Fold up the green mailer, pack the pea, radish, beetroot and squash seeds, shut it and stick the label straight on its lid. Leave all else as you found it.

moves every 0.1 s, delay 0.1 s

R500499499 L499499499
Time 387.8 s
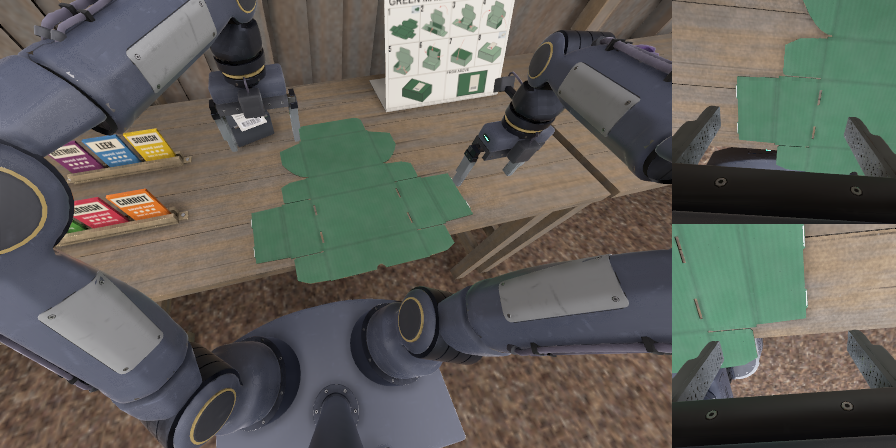C560 R580600339500600500597500524110e572528262 L467582345500600500597500523110e438530273 E486560

R500497499 L499497499
R499492499e500493500 L500493499e500493500
R499486499e500485500 L500486499e500485500
R499479499e500479500 L500479498e500479500
R500475499e500479500 L499475499e500479500
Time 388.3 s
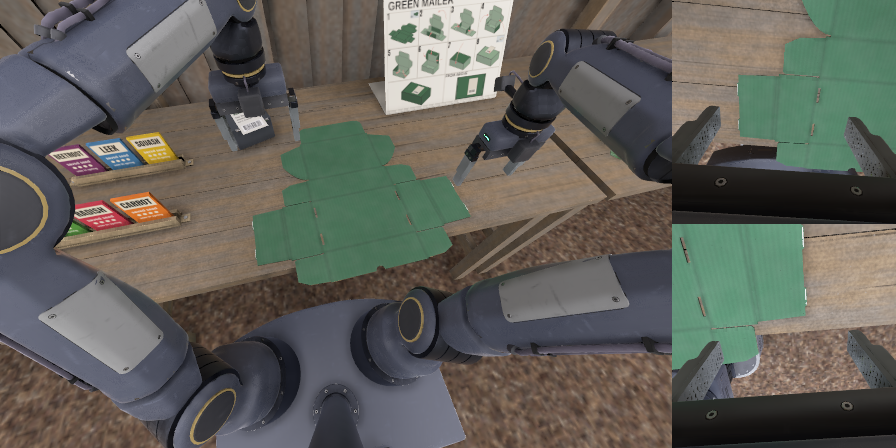C560 R580600339500600500597500524110e572528262 L467582345500600500597500523110e438530273 E486560

R500472499e500478499 L499472499e501478500
R499474499e500478500 L499475499e500478500
R499478499e500479500 L500478499e500479500
R499479499e500479500 L499479499e500479500
R500478499e500478500 L500478499e500479500
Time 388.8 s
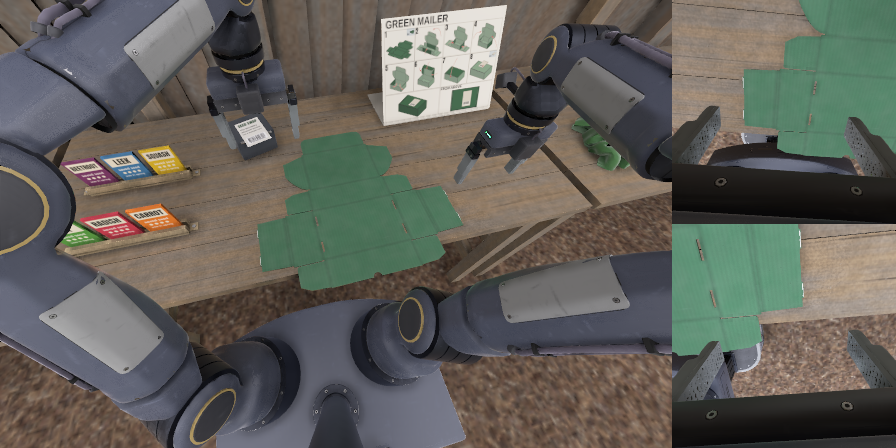C560 R580599339500600500597500524110e572528262 L467580345500600500597500524110e438530273 E486560

R500478499e500478500 L500479499e500478500
R500477499e500478500 L499478499e500478500
R499478499e500478500 L499478498e500478500
R499477498e500478500 L499476498e499478500
R499477498e500478500 L500477499e500478500
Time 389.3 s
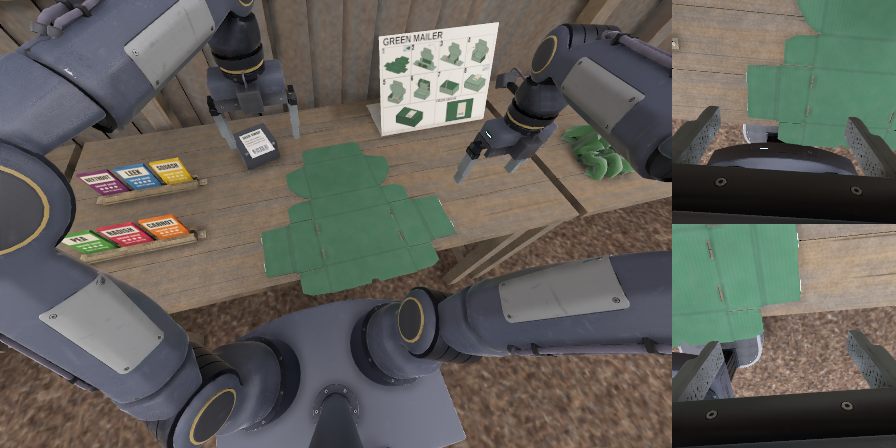C560 R580599339500600500597500524110e572528262 L467580345500600500597500523110e438530273 E486560

R500479499e500478500 L499480499e500478500
R500483499e500478501 L500484499e499478500
R499491499e500486501 L499491499e499486500
hold
hold
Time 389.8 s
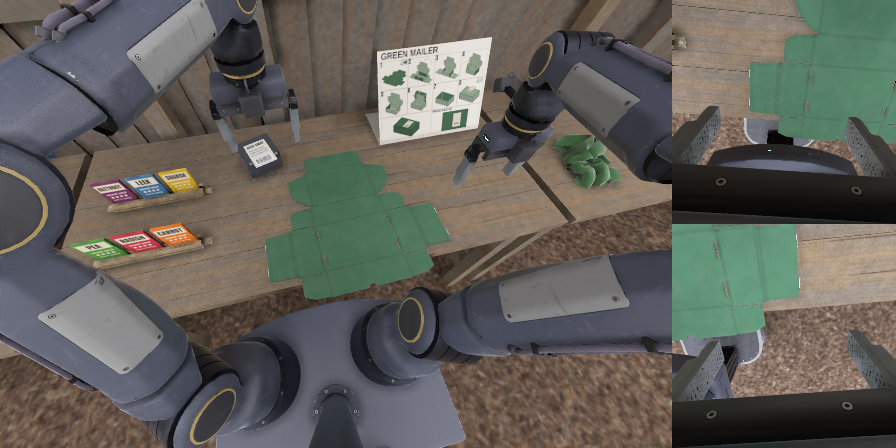C560 R580601339500600500597500524110e572528262 L467582345500600500597500524110e438530273 E486560

R500499499
hold
hold
B498497500
B493489500
B485476500
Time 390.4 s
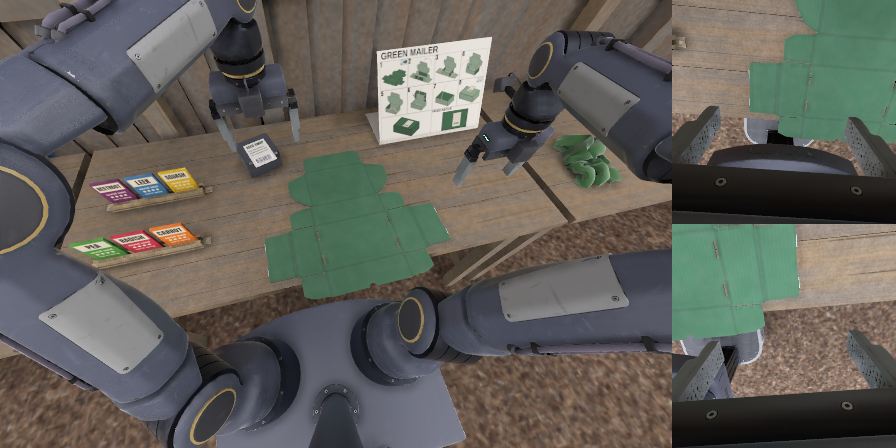C560 R580600339500600500597500524110e573528261 L467582345500600500597500523110e439530272 E486560

B477464500
L505498497 B471455500
B467449501
B467448501
B468451500
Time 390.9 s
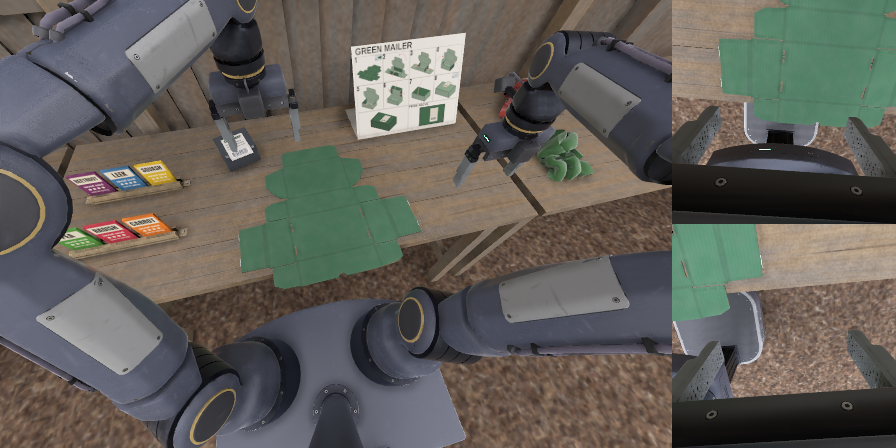C560 R580600338500600500597500524110e569528263 L467582345500600500597500523110e435529274 E486560

B471454500
B476463500
B483474500
B491487500
hold
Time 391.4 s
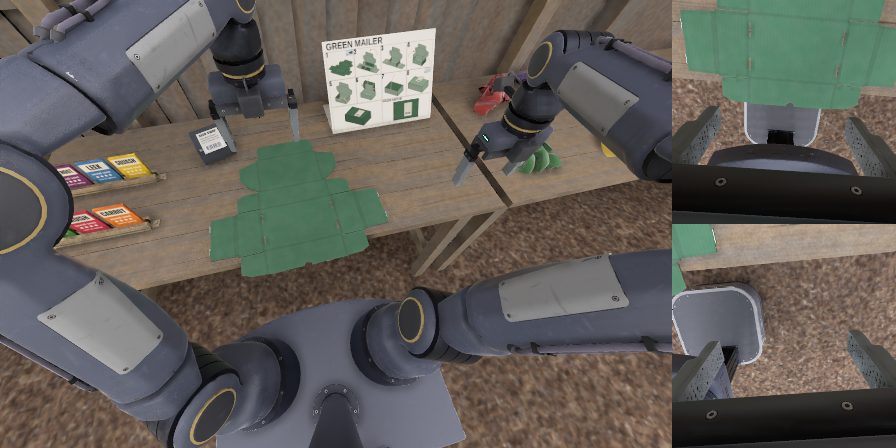C560 R579600339499600500597501524110e571528262 L466582345500600500597500524110e437530273 E486560

hold
hold
hold
hold
hold
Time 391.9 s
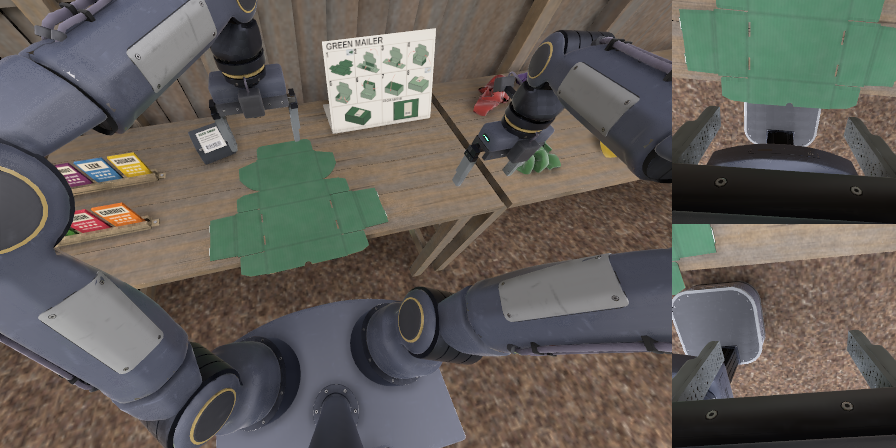C560 R580600339500600500597500524110e572528262 L467582345500600500597500523110e438530273 E486560

hold
hold
E512495
E537483
E566471
E581464
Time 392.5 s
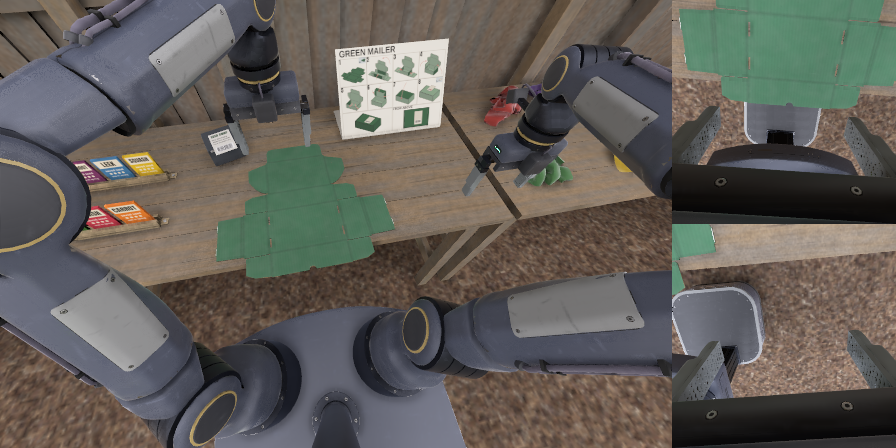C557 R592601328500600500599500512110e575529253 L480583347500600500599500512110e443531279 E493557

E575467
hold
hold
hold
hold
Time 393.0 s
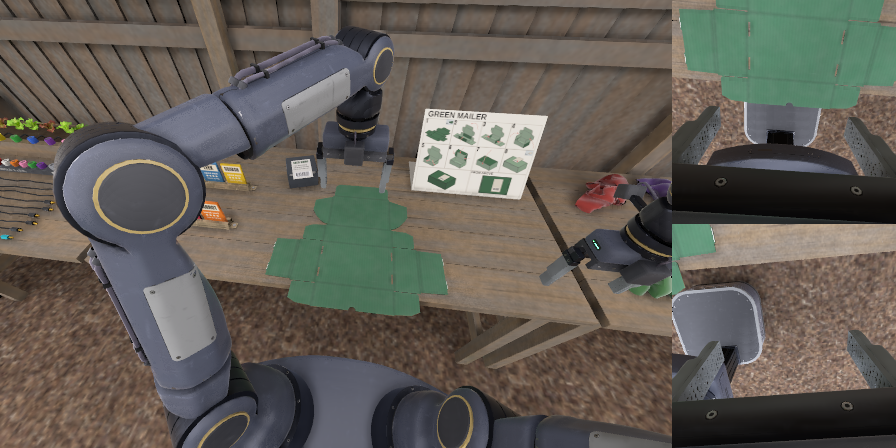C550 R614604300500600500599500487110e578531231 L511585347500600500599500487110e457533290 E508550

hold
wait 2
R480501511500500500460 L497513494502508502466
R461502524 L495527489505516503500
R450504530 L493534486506520504500
R450505530 L492533486506519504500
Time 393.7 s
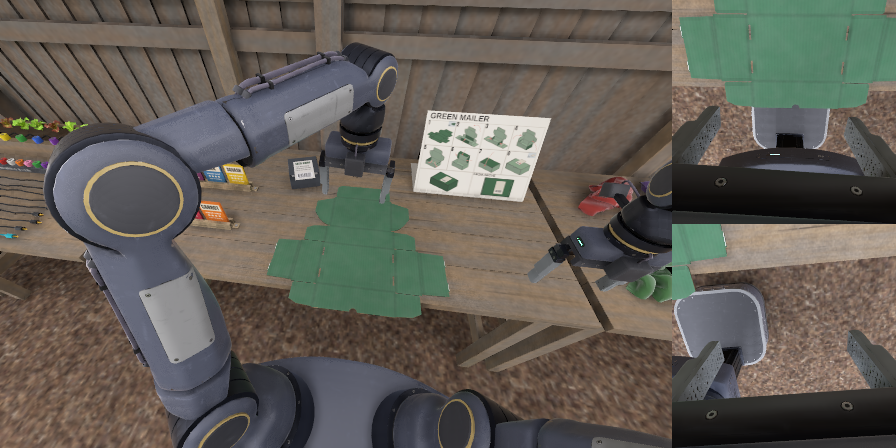C550 R604604306500600500599500486102e580531233 L510593344497600505596504472098e454532287 E508550

R451507530 L493533486506519505500
R452509530 L494533486506520504500
R452512530 L494533486506520504500
R453513528 L493532487506519504500
R452516529 L493533486506519505500
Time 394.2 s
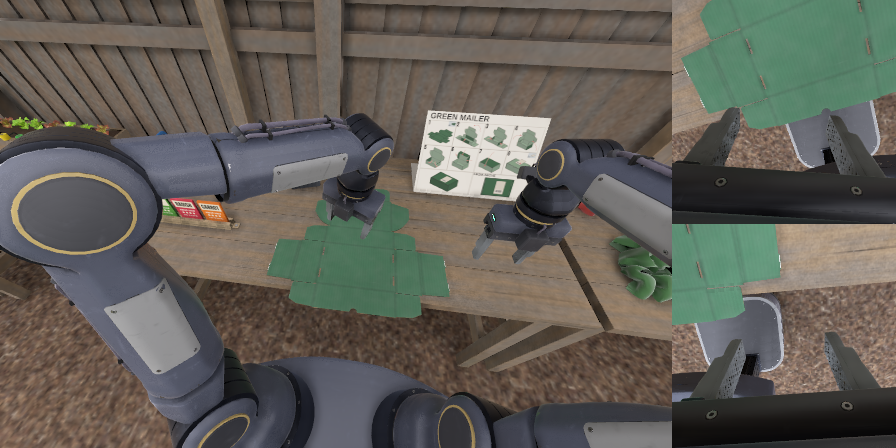C550 R579610322500600499599500486070e584532248 L507610338493598517580516442076e450530283 E508550

R454518528 L494532486506519504500
R455522528 L494532486506519504500
R457523526501500500500 L494532487505519504500
R458528526 L494533486505519505500
R460530525 L494532487506519504500
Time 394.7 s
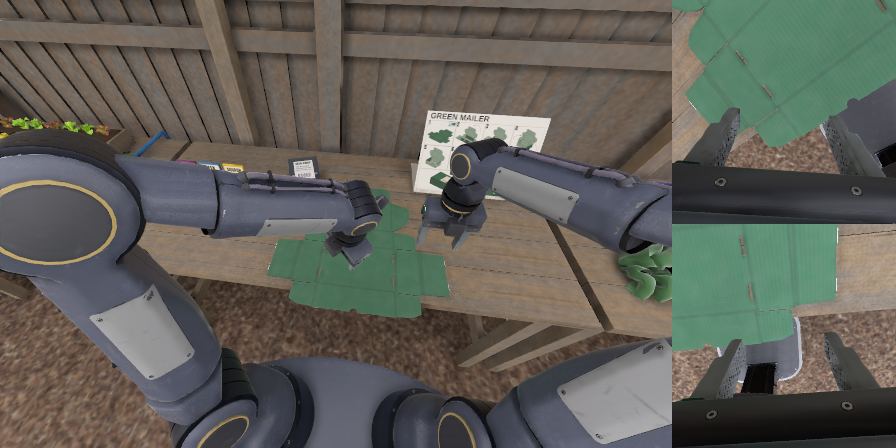C550 R558619335500600499599500486070e583535266 L504626332493596528557527422076e450530282 E508550

R462535523 L493533487506519504500
R465537521 L493532487506518504500
R469542519 L494533486506519505500
R473546517 L494533486506519504500
R480549513 L494532487506519504500
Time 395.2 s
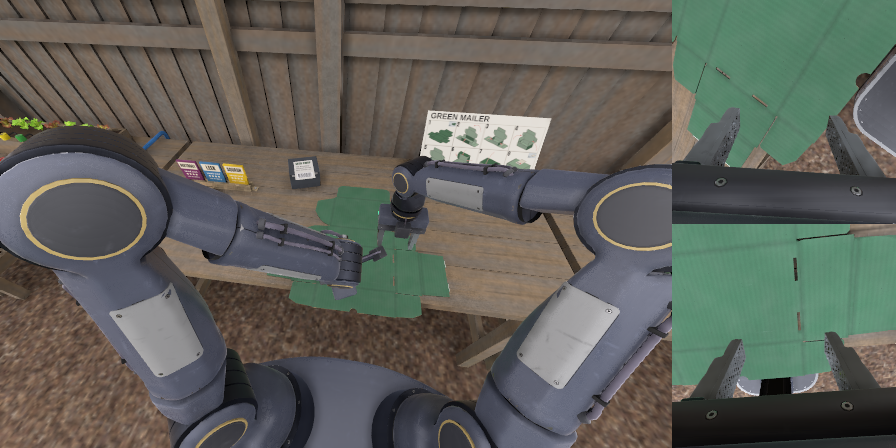C550 R538641348500600499599500486070e574545292 L501645324498591541522541411076e458531284 E508550

R485551509 L494531487506519504500
R492554504 L494532487506519505500
R497553501e493526527 L495531487505518504500
R500539500 L498519492503511502500
R500525500 L500507496501505500500
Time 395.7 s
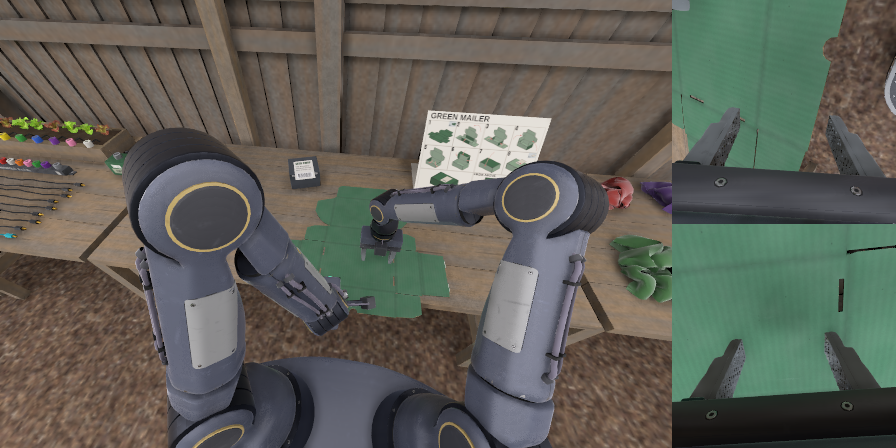C550 R532665351500600500599500486070e568555305 L498660319505587549492549413076e473534288 E508550

R500510499
hold
hold
L500512503501500500500
L501524506
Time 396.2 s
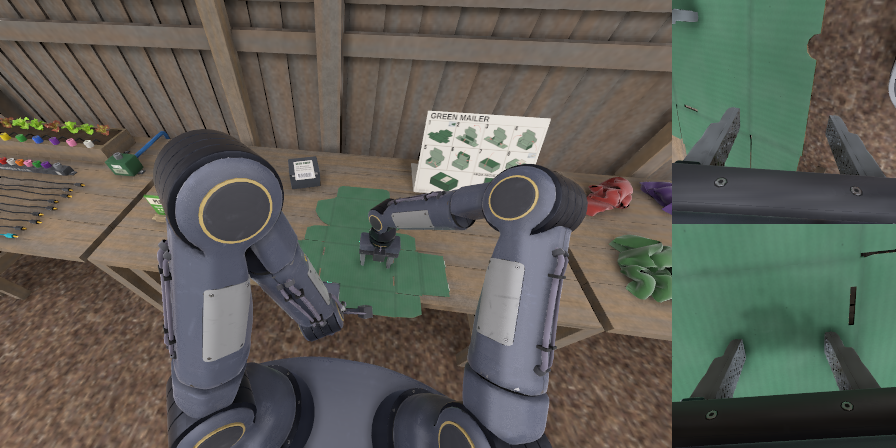C550 R532671352500600500599500486070e568558308 L498663318507587549488550414076e476537293 E508550

L502526509501500500500
L502518512
L502510514
L501503515
L501491511e494491491
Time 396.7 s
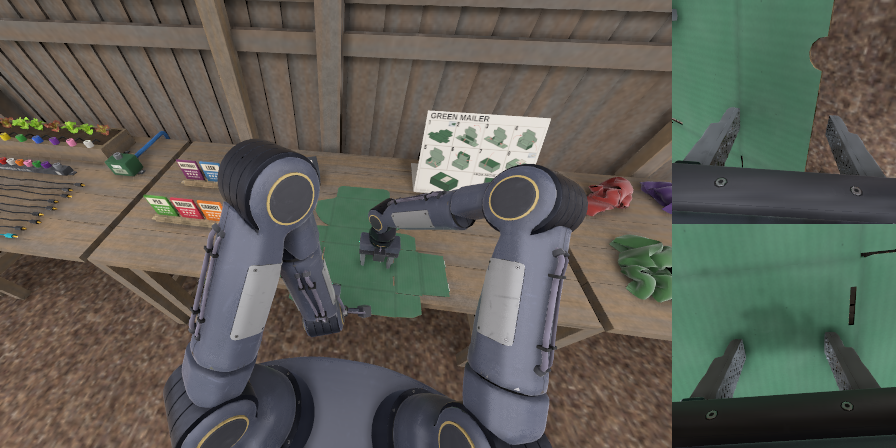C550 R532671352500600500599500486070e568558308 L499672323507586551488551415076e482546304 E508550

L500479508
L500473504499500500500
L500473506497499501500
L501478508495499501500
L502482510493500501500
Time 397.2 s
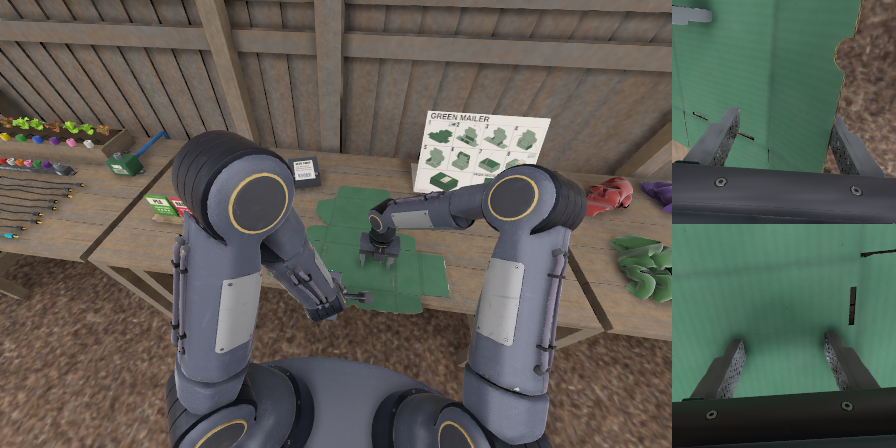C550 R532671352500600500599500486070e568558308 L499663328506588548488548413077e475536291 E508550

L503485513491500501500e479493494
L504487515489500501500
L504490515488500500500
L503493510491500500460
L502497504496500500460
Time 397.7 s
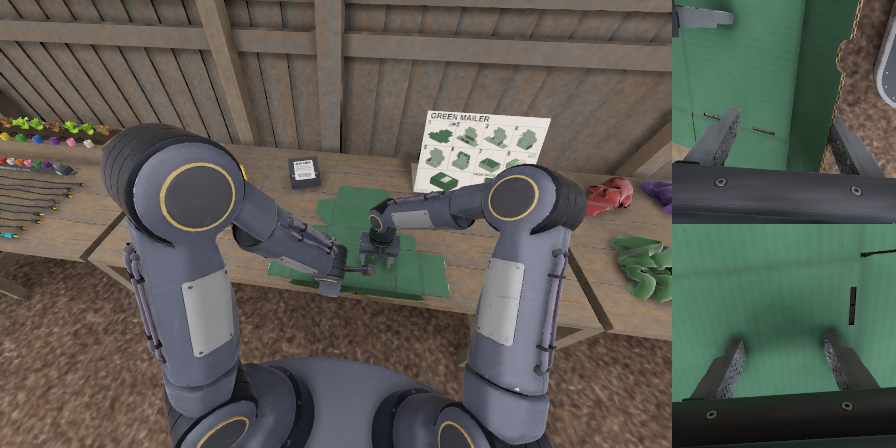C550 R532671352500600500599500486070e568558308 L500656334504595531487531406077e461535295 E508550

L501499501499500500460
L501499500
L501499501500500500460
L500499501500500500467
hold
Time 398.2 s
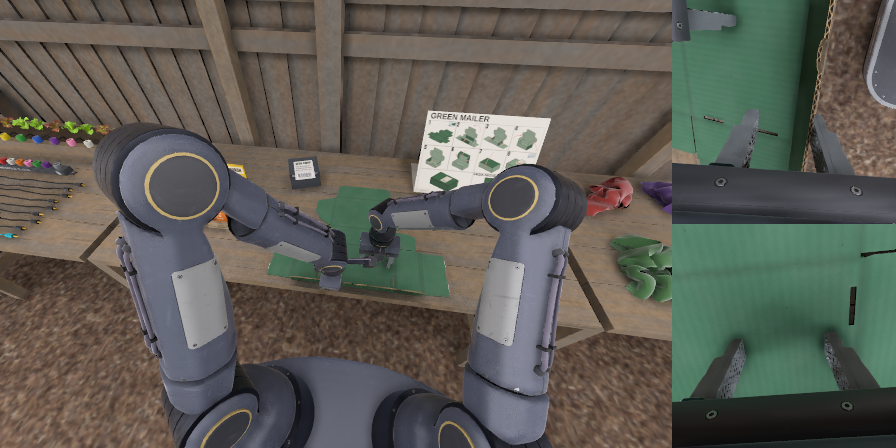C550 R532671352500600500599500486070e568558308 L501656335504596528487528405030e460536296 E508550

L500499500
hold
hold
hold
L500507497495500501500
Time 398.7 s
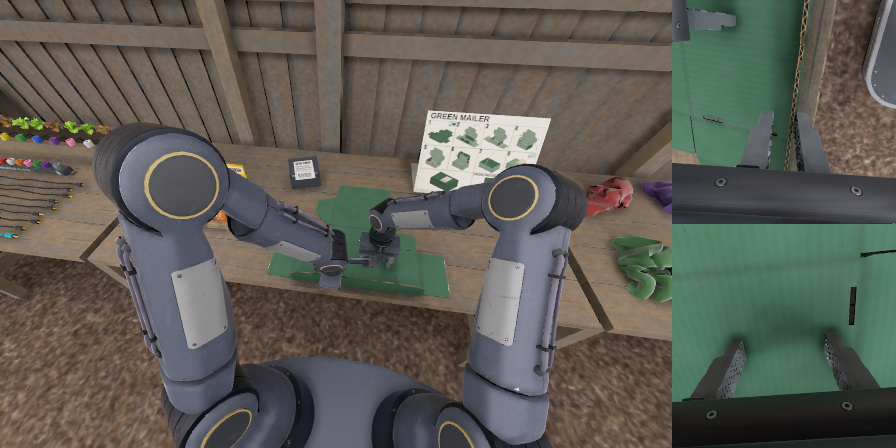C550 R532671352500600500599500485070e568558308 L501656335504596528487528405018e460536296 E508550

L499514495489501501500
L499520496
L499522499
L500523500501500500500
L500521502502500500500
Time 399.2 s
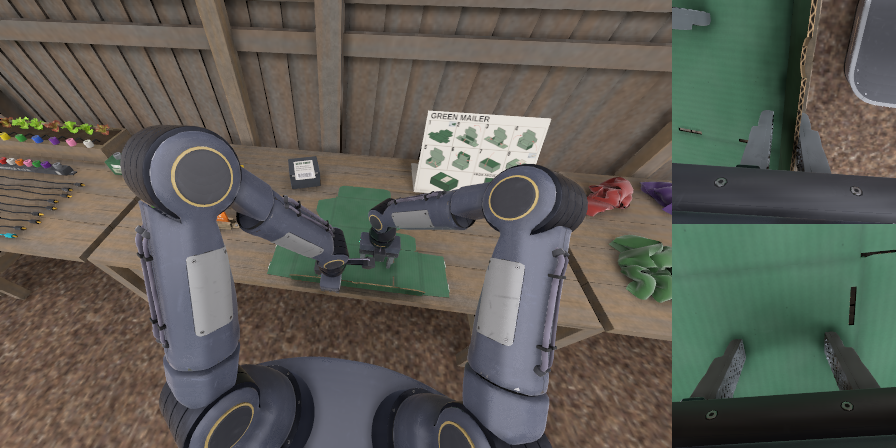C550 R532671352500600500599500485070e568558308 L500664333503598519486519403018e463541304 E508550

L500513501
hold
hold
L499500500500500500482
hold
hold
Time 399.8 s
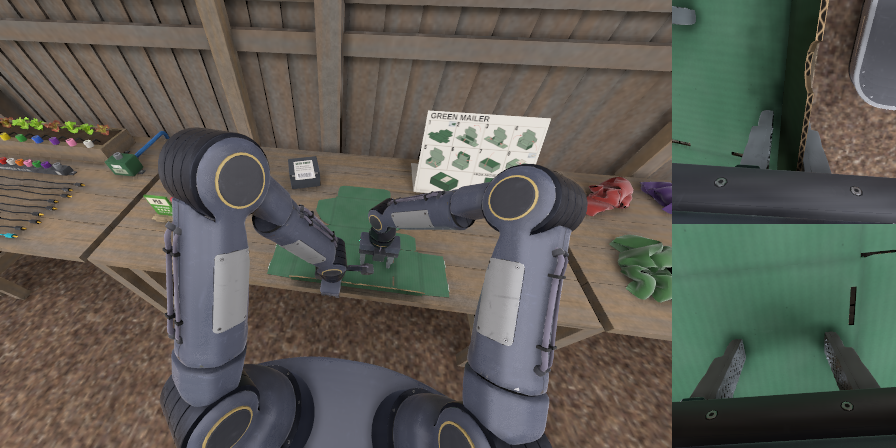C550 R532671352500600500599500485070e568558308 L500669334503598521486521403018e468542305 E508550

L500500499
hold
hold
hold
hold
R505485501501499506460
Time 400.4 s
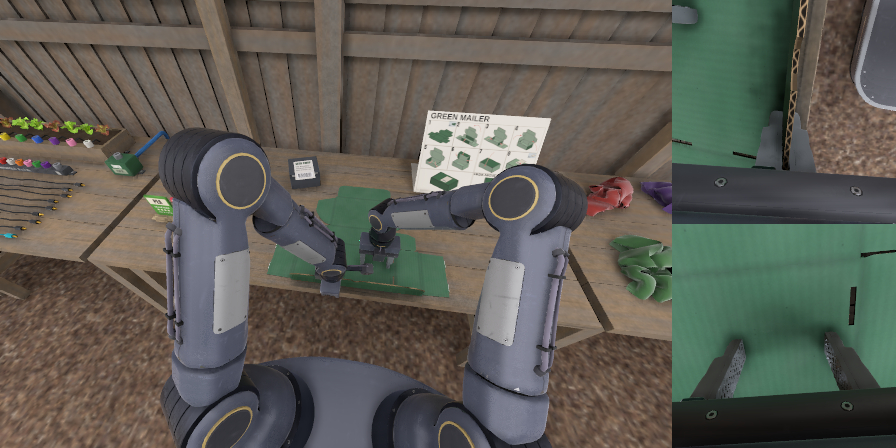C550 R532671352500600500599500486070e568558308 L500669334503598521486521403003e468542304 E508550

R510466505502499512460 L500500499
R518460510503500516460 L500499502
R523469512502500518460 L500499504500500500500
R533477516502500519460 L499499504
R540481520502500519461
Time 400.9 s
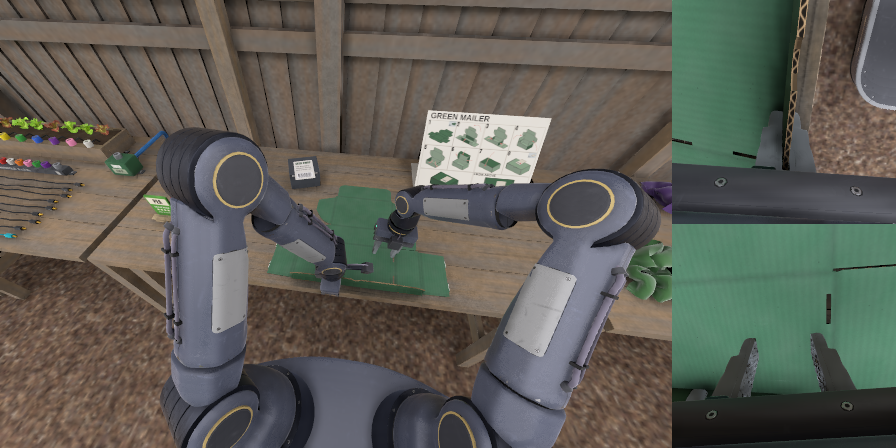C550 R540657356476597503596524486031e589556297 L500669335503598521486521403003e467542304 E508550

R545486520503500518500
R545490520503500517500 L500500499
R546496520503500517500e539535495
R544502519502500517500 L499499499499500499500
R543510518502500517500 L499494499498500494500
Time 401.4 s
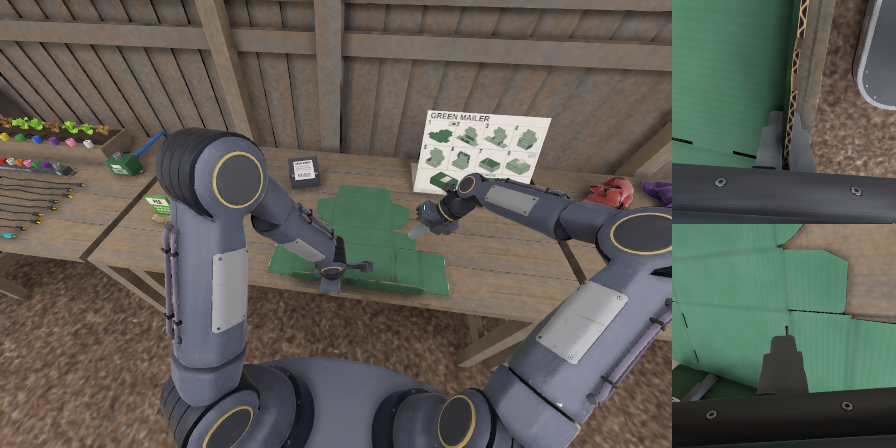C550 R564651367447584508583554488000e610571292 L500669335503598521486522403003e466542304 E508550

R536516515502500515500 L498489499498500489500
R523522510502500511500 L498490499499500490500
R509526504502500507500
R501528501 L500500499
R496526500500500501500
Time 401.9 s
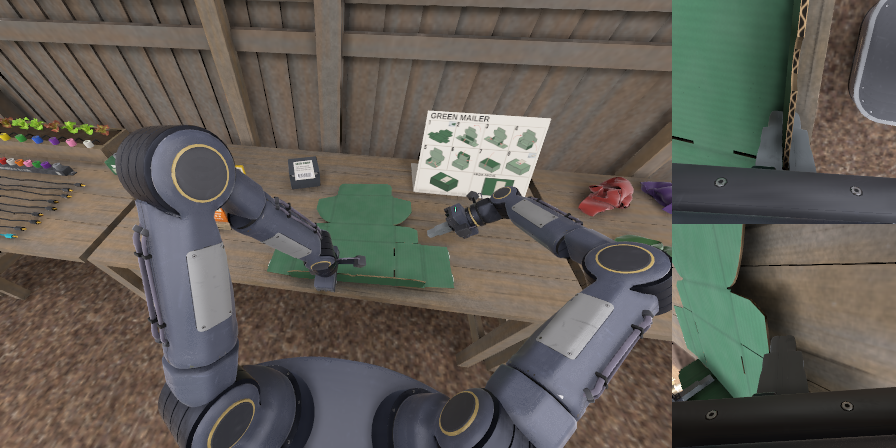C550 R577662373430571510570571490000e617589295 L500665335514597520488522403003e458540304 E508550

R486518501
R477508503
R470502503
R469498503
R474485503
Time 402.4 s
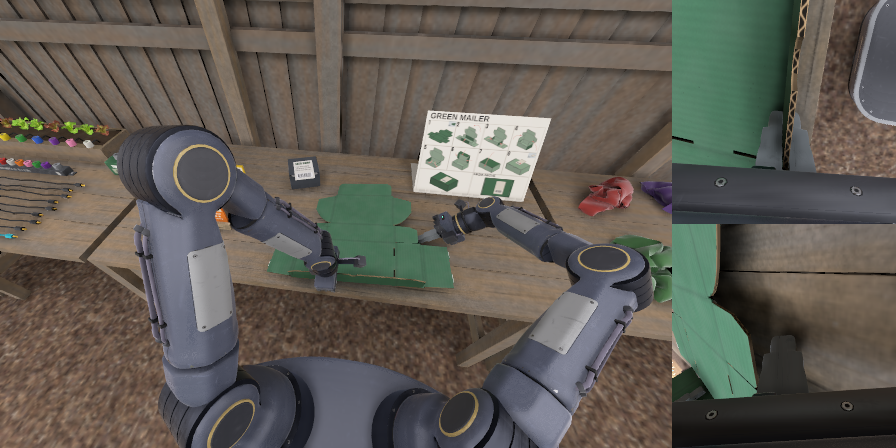C550 R567669374430571510570571490000e614591299 L499665336513597520488522403003e458540304 E508550

R477473503
R471472502 L502504499500501501500
R462479503e489489506 L504508499500502504500
R458493504500500500500 L505510499501502505500
R460504504 L503509499501502505500
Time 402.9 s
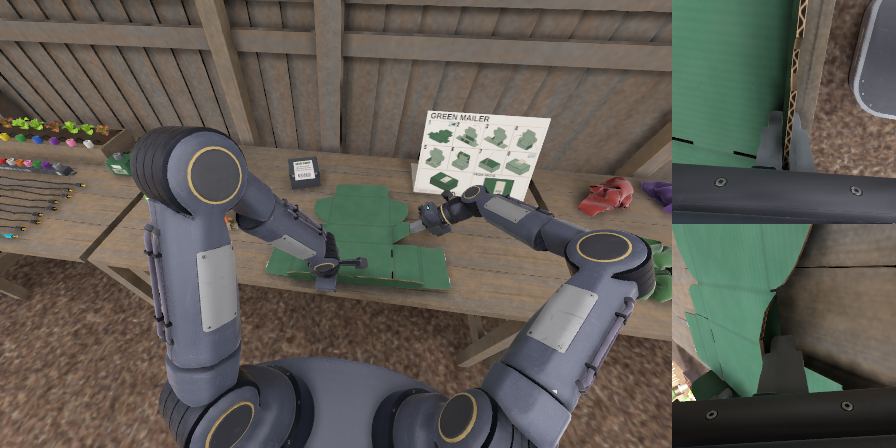C550 R553659376430571510570570490000e609584302 L500668335508598520488521403003e464542305 E508550

R466514504 L500506499500501505500
R473520503
R483520502 L499502499
R491515500
R496508500
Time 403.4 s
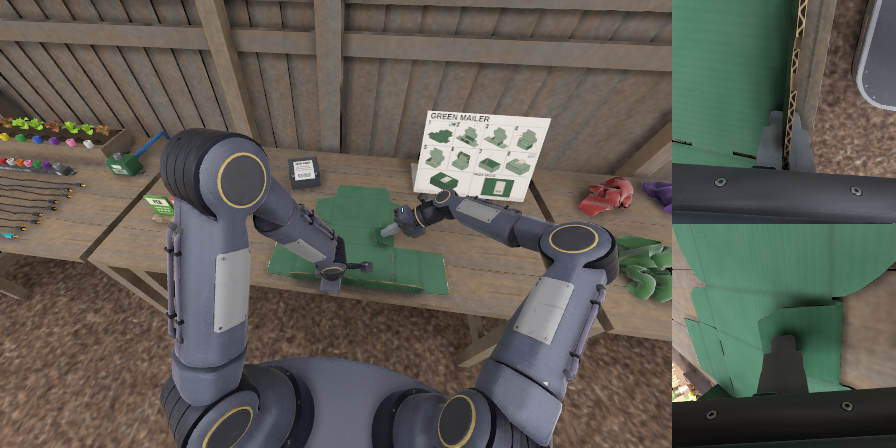C550 R540666378430571510570571490000e605588307 L500669335503598521486521403003e467542305 E508550

hold
hold
R508487498
R518474497
R531472495 L500500499
